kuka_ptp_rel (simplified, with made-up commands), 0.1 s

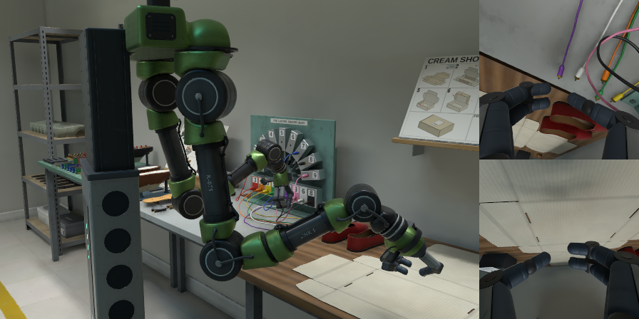R joints 35 0 121 0 -69 -132, 516 -440 124, 55 20 -81, -35 94 0, 23, tips 0 -20 130, 12 20 130, -12 20 130. L joints 1 7 115 -12 -88 -141, 547 222 102, 7 -23 -97, 79 61 -9, 22, tips 0 20 129, 12 -19 131, -12 -19 131. Torso joints 597. Base. Camera -255 -1171 564, 40 90 -17, 92 -40 -1

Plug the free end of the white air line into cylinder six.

R: GRIP(22.9)
L: PTP_REL {A1 1.84, A2 1.36, A3 -3.89, A4 3.30, A5 2.24, A6 -3.78}
L: GRIP(22.4)
